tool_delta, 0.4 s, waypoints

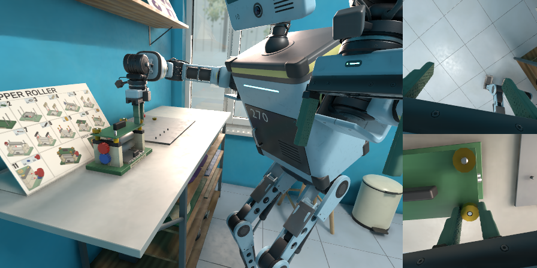R -235 223 812, 0 100 0, 13 0 99, 27. L 190 102 265, -14 98 -15, -42 8 90, 110. Base. Camera 370, 1 32 95, 100 -4 0

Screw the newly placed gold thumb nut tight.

R500500500500500597473 B500500500
